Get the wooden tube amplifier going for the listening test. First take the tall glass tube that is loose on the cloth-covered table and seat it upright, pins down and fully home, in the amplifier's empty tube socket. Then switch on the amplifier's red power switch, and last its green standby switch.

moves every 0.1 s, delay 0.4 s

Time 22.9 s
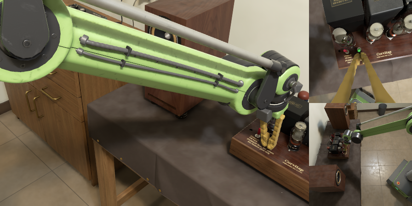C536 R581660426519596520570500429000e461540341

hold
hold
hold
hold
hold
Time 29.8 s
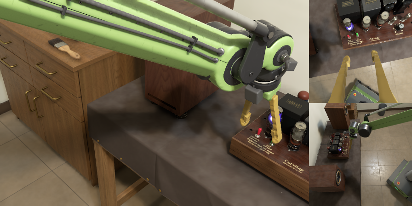C536 R567637413519596519570500429081e446517330

hold
hold
hold
hold
hold
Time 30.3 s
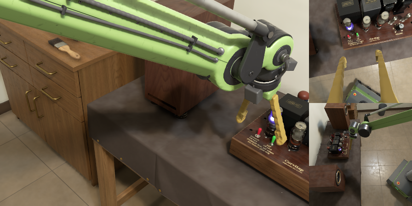C536 R567637413520596519571500429096e446517330

hold
hold
hold
hold
hold
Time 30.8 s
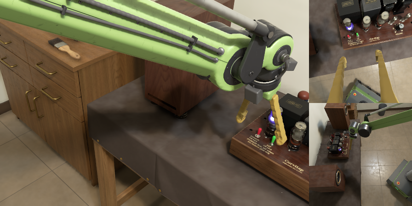C536 R568638413520596519571500429096e446517330

done
